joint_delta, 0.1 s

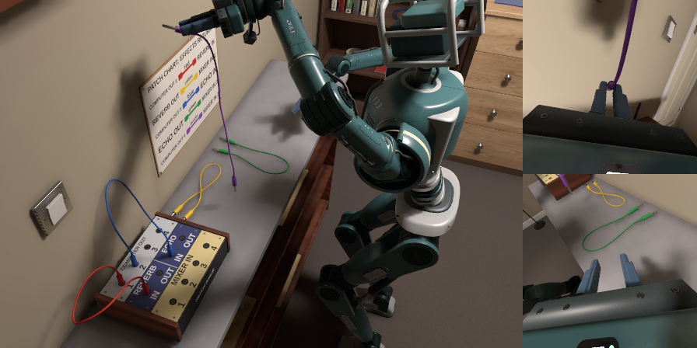R joints 24 68 -34 135 77 -45 172, 389 -133 114, 40 71 -58, 87 -49 0, 36. L joints 152 34 -112 88 62 -90 -108, 535 289 596, 81 55 -21, -56 83 0, 13. Torso joints 370. Base. Camera 20 1129 1078, 27 -67 -69, -93 -37 -1

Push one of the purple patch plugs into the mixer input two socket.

L500500500500500500500487 B500500500
